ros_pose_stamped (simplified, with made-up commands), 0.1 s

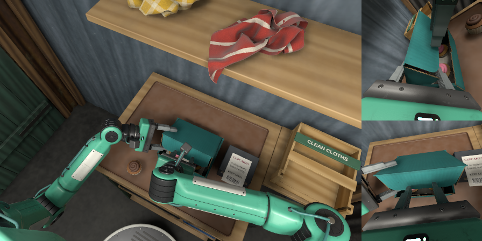R 500 18 151, 65 8 -75, 13 -99 0, 52. L 544 95 131, 49 -79 -38, -65 -4 -76, 70. Base. Camera 266 -96 901, 42 22 -88, 50 -87 1
right_pose: {position: {x: 0.4997, y: 0.0178, z: 0.1510}, orientation: {x: -0.934, y: -0.059, z: -0.352, w: 0.022}}
right_gripper: {position: 0.0517}
left_pose: {position: {x: 0.5441, y: 0.0953, z: 0.1309}, orientation: {x: 0.455, y: -0.693, z: 0.559, w: 0.014}}
left_gripper: {position: 0.0696}
base: {forward: 0.0000, left: 0.0000, turn_left: 0.000}

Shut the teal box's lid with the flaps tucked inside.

right_pose: {position: {x: 0.5233, y: 0.0188, z: 0.1453}, orientation: {x: -0.934, y: -0.059, z: -0.351, w: 0.024}}
left_pose: {position: {x: 0.5441, y: 0.0955, z: 0.1311}, orientation: {x: 0.455, y: -0.694, z: 0.558, w: 0.015}}
left_gripper: {position: 0.0671}
base: {forward: 0.0001, left: -0.0002, turn_left: 0.000}
